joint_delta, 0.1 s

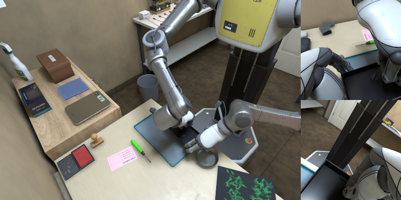R joints 71 11 -79 65 112 -96 -112, 510 37 70, -10 -6 -99, -99 1 10, 0, tips 18 45 134, 18 58 135, 7 49 67, -11 46 61. L joints 11 40 -45 120 16 -57 71, 521 128 59, -4 -46 -89, -100 -1 4, 82, tips 11 -2 134, 26 -100 135, 7 -100 135, -11 -47 60. Torso joints 769. Base. Camera 919 392 777, -40 -59 -70, -77 63 -8

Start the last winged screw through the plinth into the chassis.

R470529542537481531590501t499512495i502488495m500500500r500499501 L500500500500500499500485t500468498i499516501m500515499r500501500 B500500500
